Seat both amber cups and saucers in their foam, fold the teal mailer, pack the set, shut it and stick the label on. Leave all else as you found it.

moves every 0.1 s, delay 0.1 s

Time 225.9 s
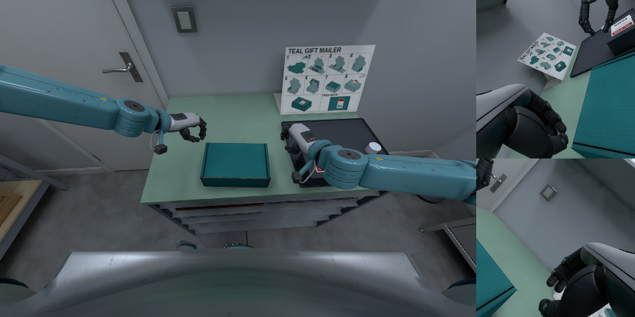C556 R540603335488589545477454586017t515532623i521562624m504565624e620558271 L465605342515598514429521432006t515463623i521443624m504439625e393517290 E500556

Rm500501501 Lt500505502i500495501m500499501
Ri500506501 B500495500
B500485501
B500474502
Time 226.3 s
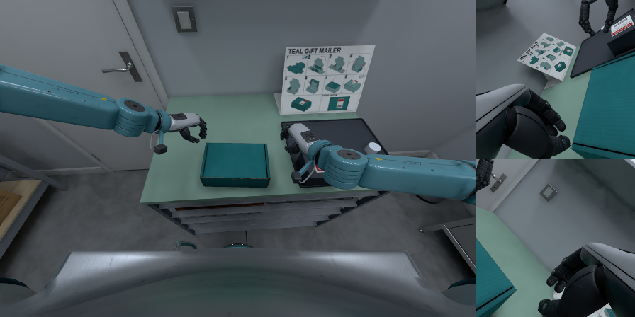C556 R540603335489589545477454586023t515528624i521566625m504566625e621558271 L465606343516598514429521432012t515466624i521439625m504439625e394517290 E500556

R503501500501500501500 B501465503
Lt500501500 B501456504
B501448505
B501442505
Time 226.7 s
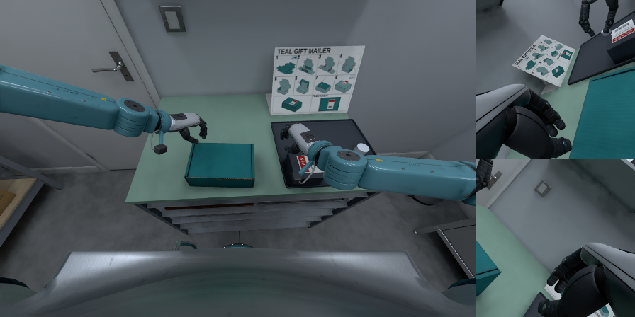C556 R540603335488588546478453585024t515528625i521566625m504566625e621559270 L465606342515598514429521432014t515467625i521439625m504438625e394517290 E500556

R502500500 B501438505
B501435505
B501433506
B501433506
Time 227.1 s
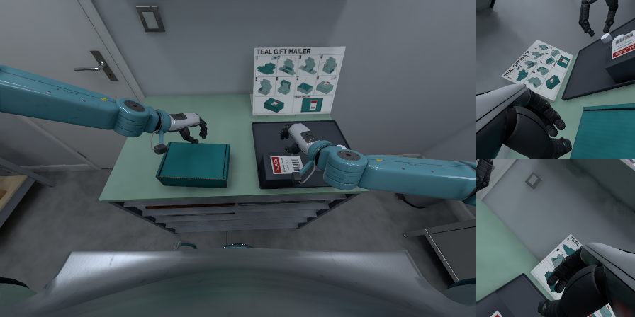C556 R540603335488588546478453585024t515528625i521566625m504566625e620559271 L465606343515598514429521432014t515468625i521439625m504438625e393517290 E500556

B501435505
B501438505
B501443505
B501450504
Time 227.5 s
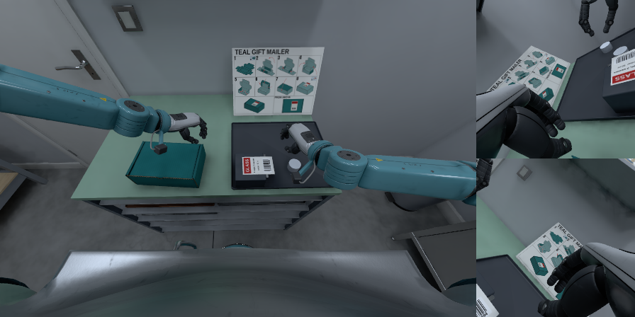C556 R540603335488588546478453585024t515528625i521566625m504566625e620559271 L464605343515598514429521432014t515468625i521439625m504438625e393517290 E500556

B501458503
B501467503
B500477502
B500487501
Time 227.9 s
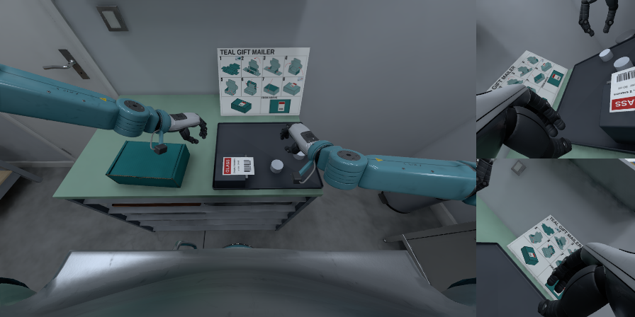C556 R540603335488588546478453585024t515528625i521566625m504566625e620558270 L464605342515598514429520432014t515468625i521439625m504438625e393517290 E500556

hold
hold
hold
hold
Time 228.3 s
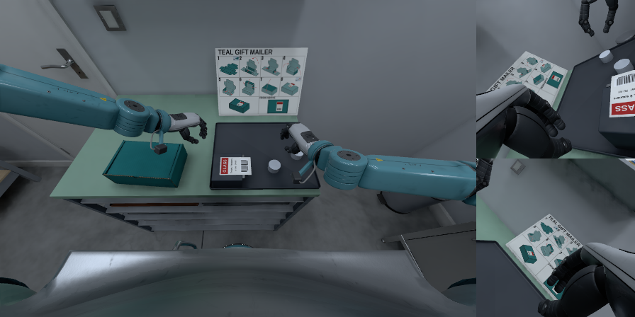C556 R540603335488588546478453585024t515528625i521566625m504566625e621558270 L465606343515598514429521432014t515468625i521439625m504438625e394517290 E500556

hold
R498502498502493503500
R496504497505486506500
R496505495506482507500
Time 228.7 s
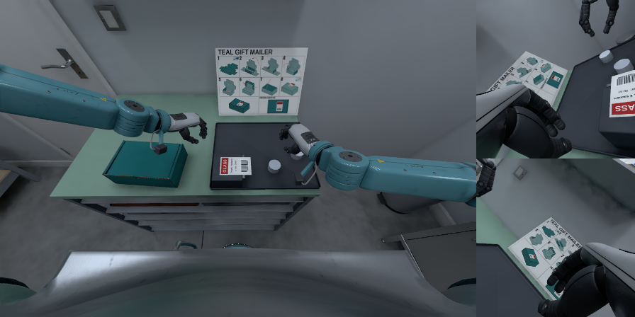C556 R539604335480586547472449581024t515528625i521566625m504566625e623558267 L465606342515598514429521432014t515468625i521439625m504438625e393517290 E500556

R496504495506482508500
R496504495506482508500
R496505496505483508500
R496505496505485507500
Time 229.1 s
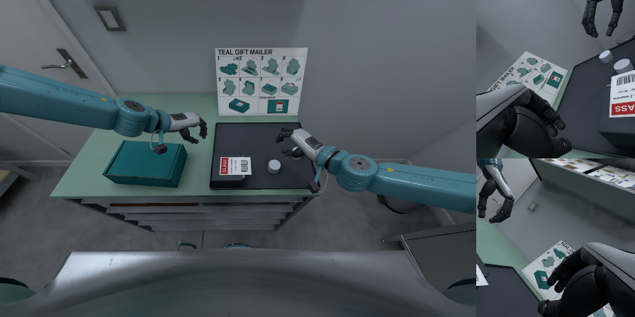C556 R536605333459579546459439567024t515528625i521566625m504566625e626559260 L465605343515598514429521432014t515468625i521439625m504438625e393517290 E500556

R496504496504486506500
R494503496504487505500
R490501497503489504500
R496502499502493502500
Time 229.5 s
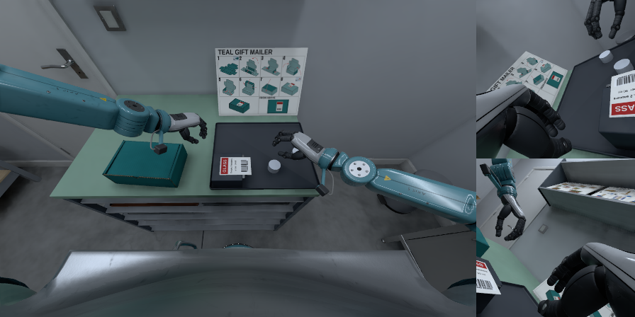C556 R532606331445573541452432555024t515528625i521566625m504566625e623571252 L465605343515598514429521432014t515468625i521439625m504438625e393517290 E500556

R504503501e480542470
R506503500501497501500e481533476
R502502499502496502500e484523486
R499501500503495503500
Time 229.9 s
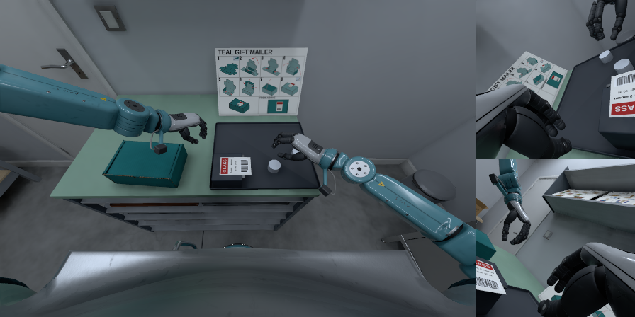C556 R533608331441571539450430551024t515528625i521566625m504566625e615585243 L465605343515598514429521432014t515468625i521439625m504438625e393517290 E500556

R498501500502495503500
R497502499503491504500
R496504497504486506500
R495505497505484507500
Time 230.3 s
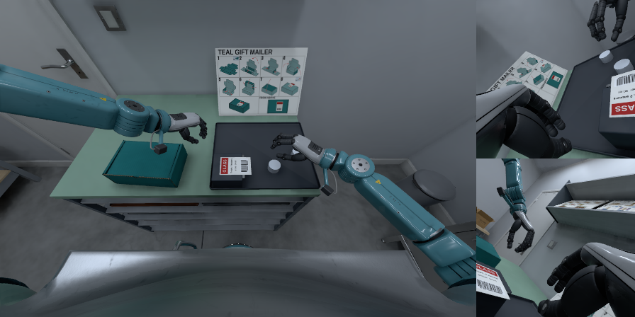C556 R532609330432565533448425541024t515528625i521566625m504566625e608593242 L465605343515598514429521432014t515468625i521439625m504438625e393517290 E500556

R495505497506483507500
R495506497506482507500
R495505498506482508500
R494505499505482508500
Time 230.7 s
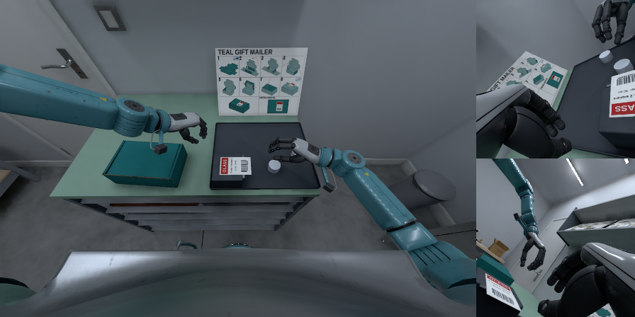C556 R530610328418554520449416521024t515528625i521566625m504566625e599598249 L465605343515598514429521432014t515468625i521439625m504438625e393517290 E500556

R494506499505482507500
R493509498505483506500
R490512497505485506500
R482523497503490504500
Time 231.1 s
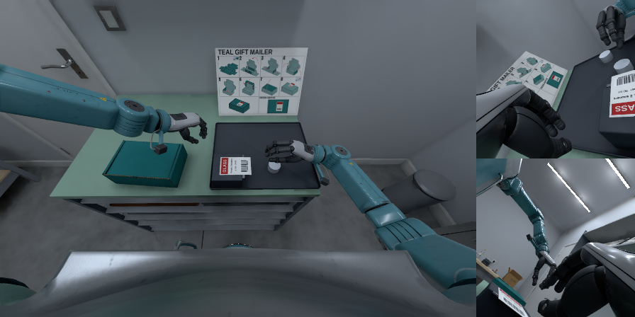C556 R526614326411545503455410502024t515528625i521566625m504566625e590598261 L465605342515598514429521432014t515468625i521439625m504438625e393517290 E500556

R475535498
R480530498500499499500
R491513499
hold
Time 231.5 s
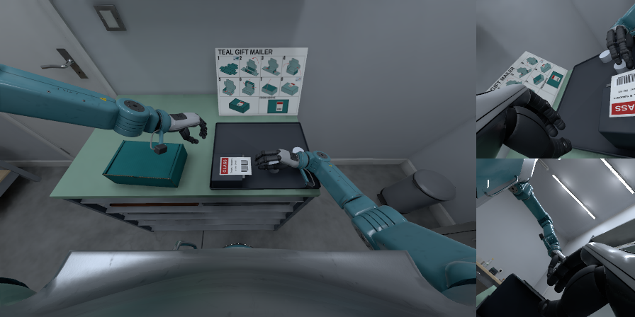C556 R519624326410543499457410500024t515528625i521566625m504566625e582599266 L465605342515598514429521432014t515468625i521439625m504438625e393517290 E500556

hold
R488502500
R476502500
R473501500
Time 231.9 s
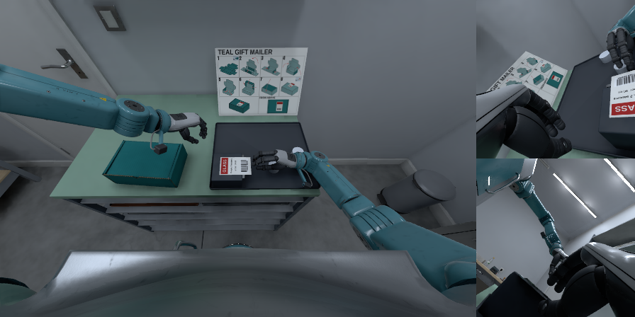C556 R514624326410544499456410500024t515528625i521566625m504566625e580600266 L465605343515598514429521432014t515468625i521439625m504438625e393517290 E500556

R479500500
R488500499
R496500500
hold
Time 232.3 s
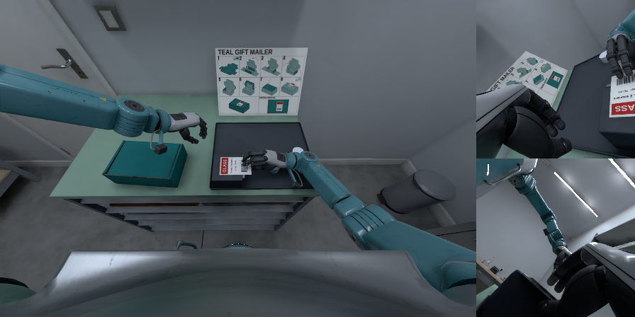C556 R508624326410544500456410500024t515528625i521566625m504566625e577601266 L465605343515598514429521432014t515468625i521439625m504438625e393517290 E500556

Rt500504500i500498500m500497500
Rt500506500i500496500m500495500
Ri500496500
Rt500505500i500495500m500495500
Rt500505500i500495500m500495500
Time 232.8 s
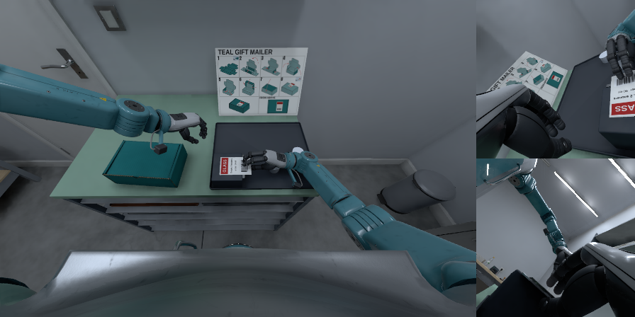C556 R508624326410544500456410500014t516533625i521563625m504562625e577601266 L465605343515598514429521432014t515468625i521439625m504438625e393517290 E500556

Rt500505500i500495500m500495500
Rt500505500i500495500m500495500
Rt500505500i500495500m500495500
Rt499505500i500495500m500495500
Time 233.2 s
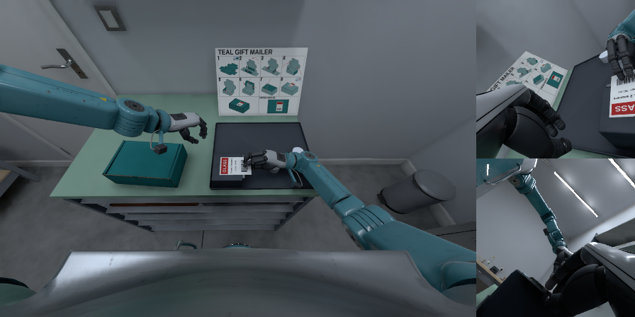C556 R508624326410544500456410500003t516538625i521557625m504556625e577601266 L465605342515598514429521432014t515468625i521439625m504438625e393517290 E500556

Ri500495500m500499500
Rt500504499i500498499m500499499
Rt501508497i499496498m500497498
Rt501511495i499494496m500495497
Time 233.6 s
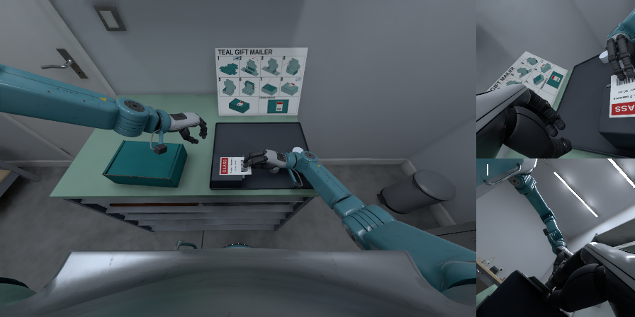C556 R508624326410544500456410500000t515541625i521555626m504555626e577601266 L465605343515598514429521432014t515468625i521439625m504438625e393517290 E500556

Rt501510496i499493497
hold
hold
hold
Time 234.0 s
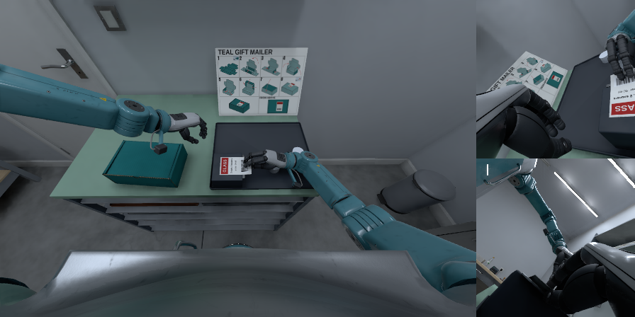C556 R508624326410544500456410500000t515542624i521554625m504554625e577601266 L465605343515598514429521432014t515468625i521439625m504438625e393517290 E500556

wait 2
Re508495505
Re515490509
R500501500500500500500e517488511
Re515488511
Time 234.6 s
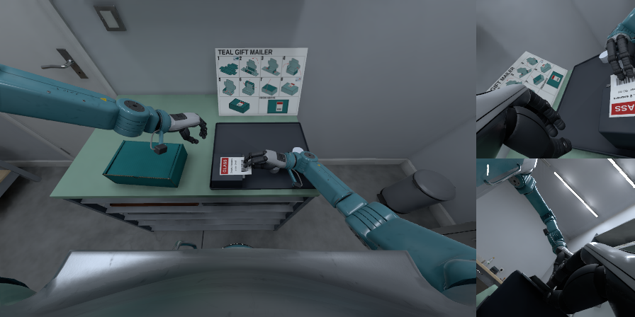C556 R508624326410544499456410500000t515542624i521554625m504554625e582597269 L465606343515598514429521432014t515468625i521439625m504438625e393518290 E500556

Re514487511
Re512487512
Re511486513
Re509486513
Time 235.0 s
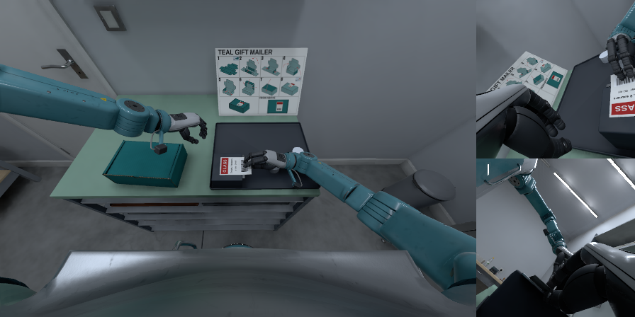C556 R508624326410543500457410500000t515542624i521554625m504554625e587592274 L465606343515598514429521432014t515468625i521439625m504438625e393517290 E500556

Re507486513
Re506485513
Re504485514
Re503485514
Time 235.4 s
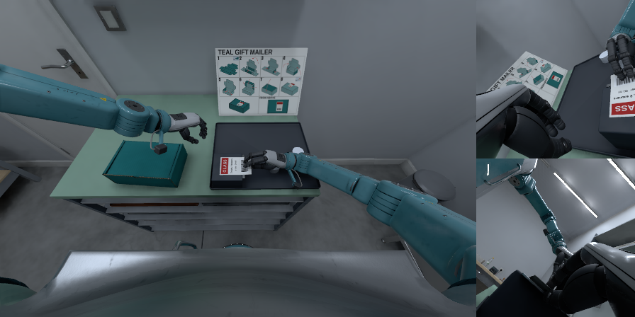C556 R508624326410543500457410500000t515542624i521554625m504554625e590586280 L465606343515598514429521432014t515468625i521439625m504438625e393517290 E500556

Re501485514
R502498500e504486511
R507489500
R515477500
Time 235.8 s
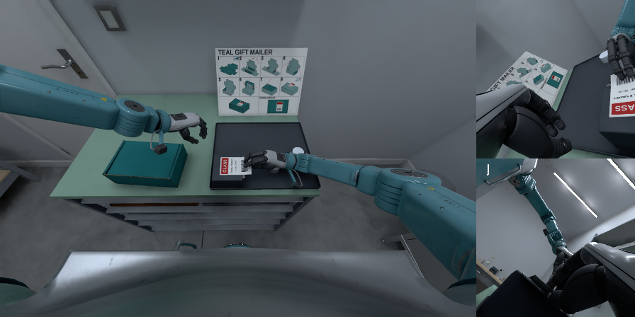C556 R509624325410544500456410500000t515542624i521554625m504554625e592580284 L465605343515598514429521432014t515468625i521439625m504438625e393517290 E500556

R524464501
R525458501500500500500
R523463503500503500500
R520473504500508501500
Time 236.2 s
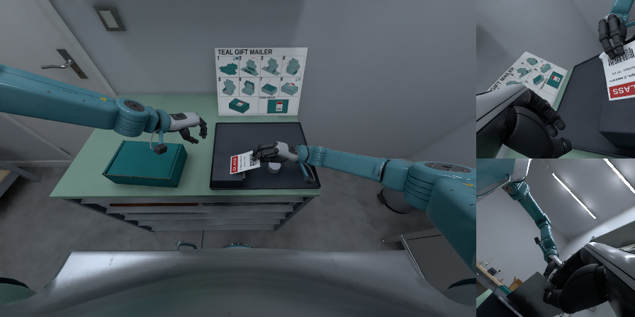C556 R518609326410544501456410500000t515543624i521554625m504554625e606571280 L465605342515598514429521432014t515468625i521439625m504438625e393517290 E500556

R515484503500513501500
R510492502500517501500
R507496502500518501500
R506498502500519500500
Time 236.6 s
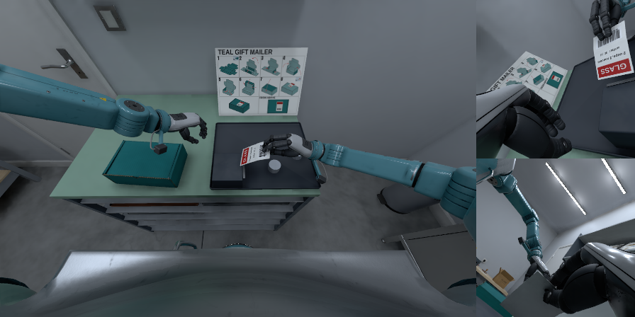C556 R523603328412544519457410509000t515543624i521554625m504554625e615569271 L465605343515598514429521432014t515468625i521439625m504438625e393517290 E500556

R506498503500519500500
R507498503500519500500
R507498504500519500500
R506499504500519500500
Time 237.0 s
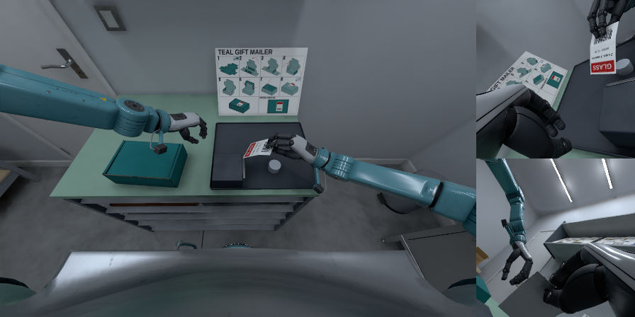C556 R526602330421544542461410521000t515543624i521554625m504554625e619572261 L465605342515598514429521432014t515468625i521439625m504438625e393517290 E500556

R506499504500519501500e501514476
R506499504501519501500
R506499504501519500500
R506499504500519500500
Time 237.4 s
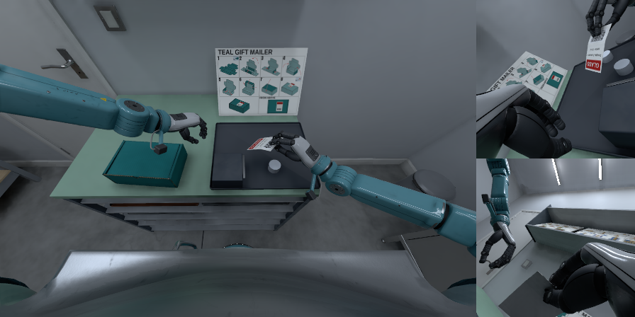C556 R530602333435543562469410530000t515543624i521554625m504554625e618580250 L465606343515598514429521432014t515468625i521439625m504438625e393517290 E500556

R506499504500519500500
R506499505501519500500
R506499505501519499500
R506499505500520499500e463533469
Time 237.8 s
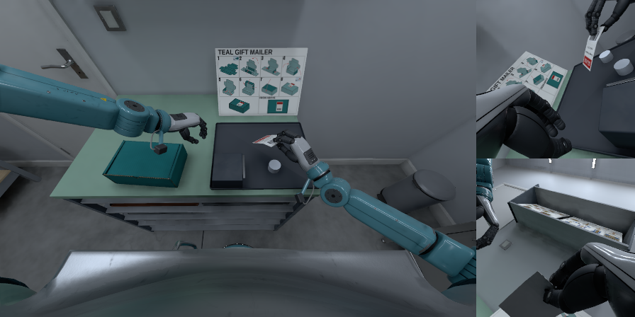C556 R533601335453543577478410538000t515543624i521554625m504554625e608593237 L465606343515598514429521432014t515468625i521439625m504438625e393517290 E500556

R506499505500520500500e462529474
R506499505501519500500e464523481
R506499506500519499500e466518488
R505499506500519499500e468515493
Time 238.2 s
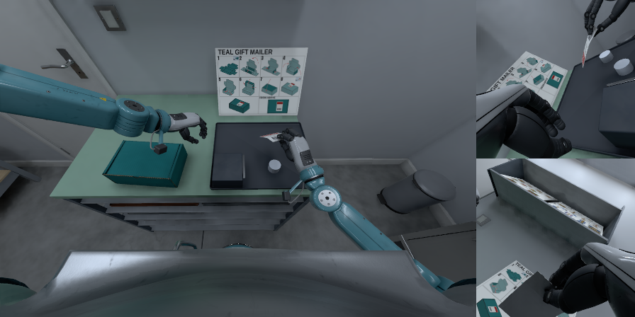C556 R536601338476543587489410542000t515543624i521554625m504554625e593603228 L465605342515598514429521432014t515468625i521439625m504438625e393517290 E500556

R504499506500519500500e468514497
R504499505500517500500
R502499503500510500500
hold
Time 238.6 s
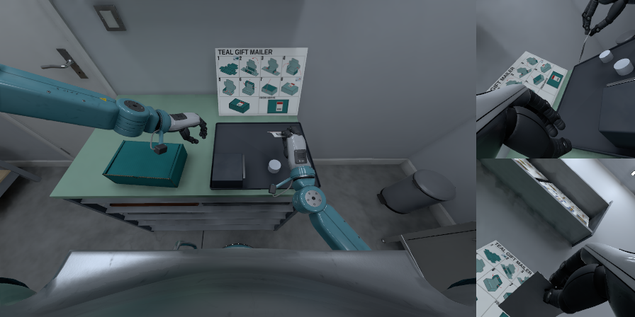C556 R539600340499544590500410544000t515543624i521554625m504554625e582607227 L465605343515598514429521432014t515468625i521439625m504438625e393517290 E500556

hold
B500501500
R500500500 B499506500
B499513499
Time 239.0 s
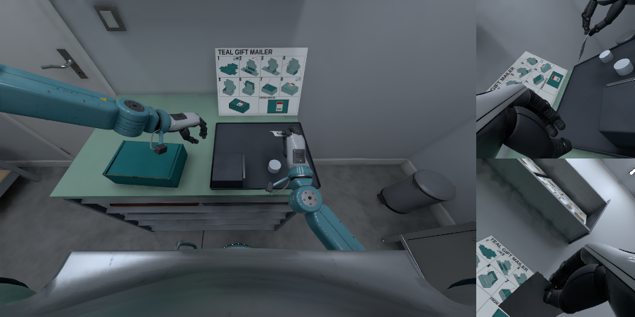C556 R539600340499544590500410544000t515543624i521554625m504554625e582607227 L464605342515598514429521432014t515468625i521439625m504438625e393517290 E500556

Rt502508497i500493497m500497499 B498521498
B497529497
B496537497
B495544497
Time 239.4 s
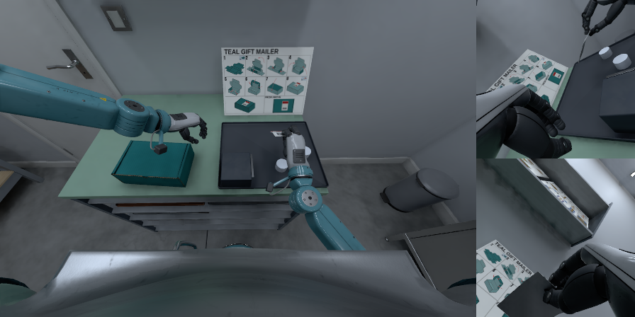C556 R539600340499544590500410544000t516542624i521553625m504554625e582607228 L464605342515598514429520432014t515468625i521439625m504438625e393517290 E500556

B494549496
B494554495
B494559495
B493564495
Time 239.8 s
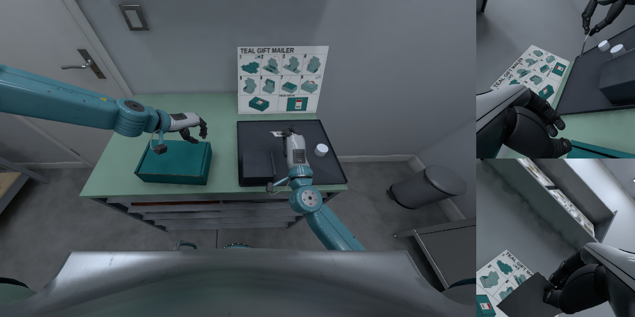C556 R539600340499544590500410544000t516542624i521553625m504554625e582607228 L464605343515598514429521432014t515468625i521439625m504438625e393517290 E500556

B493567495
B493569494
B493570494
B492570494
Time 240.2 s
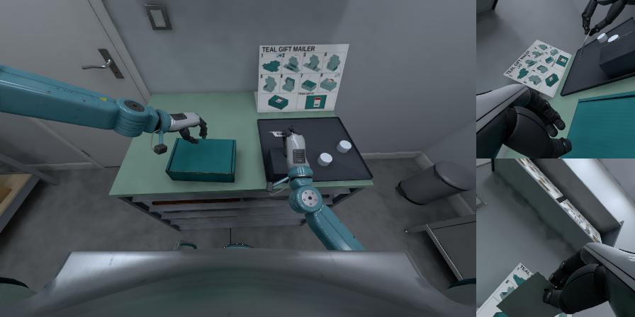C556 R539600340499544590500410544000t516542624i521553625m504554625e582607227 L465605342515598514429521432014t515468625i521439625m504438625e393517290 E500556

B492569494
B493567494
B493565495
B493562495
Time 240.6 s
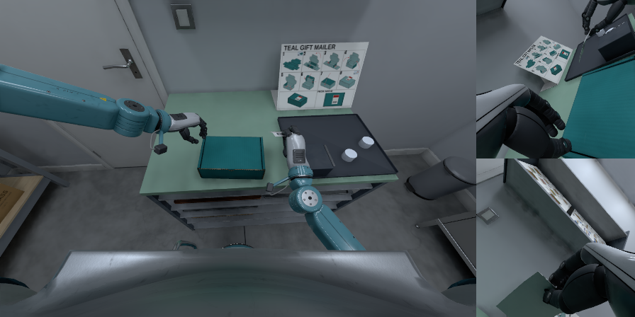C556 R539600340500544590500410544000t516542624i521553625m504554625e582607227 L465605342515598514429521432014t515468625i521439625m504438625e393517290 E500556

B494558495
B495552496
B495546496
B495540497
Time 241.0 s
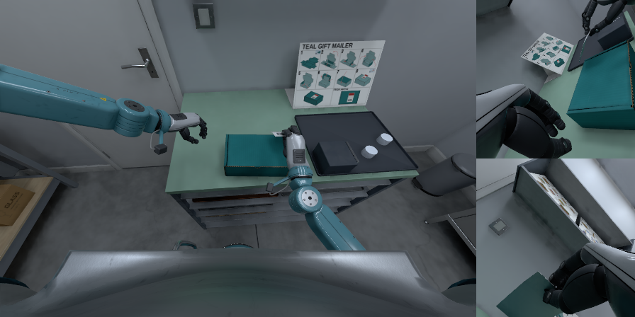C556 R539600340500544590500410544000t516542624i521553625m504554625e583607227 L465606342515598514429521432014t515468625i521439625m504438625e394517290 E500556

B496533497
B497525498
B498518499
B499510499
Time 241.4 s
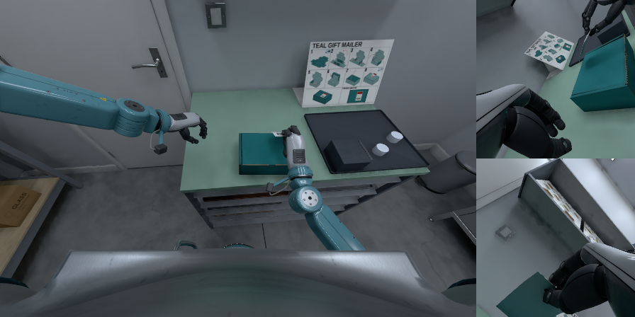C556 R539600340500544590500410544000t516542624i521553625m504554625e583607227 L465605342515598514429521432014t515468625i521439625m504438625e394517290 E500556

hold
hold
hold
hold
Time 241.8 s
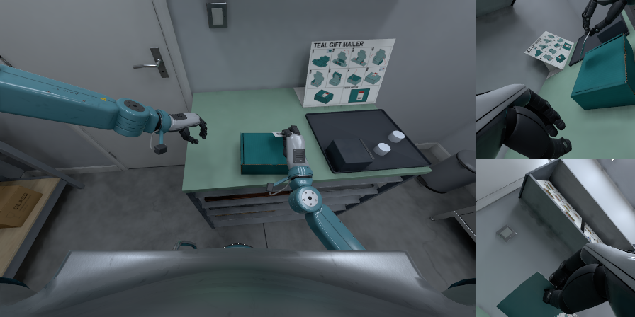C556 R539600340499544590500410544000t516542624i521553625m504554625e582607227 L465605342515598514429521432014t515468625i521439625m504438625e393517290 E500556

hold
R499502500 L521501507499502501500t500497500i500501500m500501500
R499504500 L542502514499504503500t500492498i500504499m500503499
R500505501500501500500 L553503517499505504500t500498500i500501500m500501500
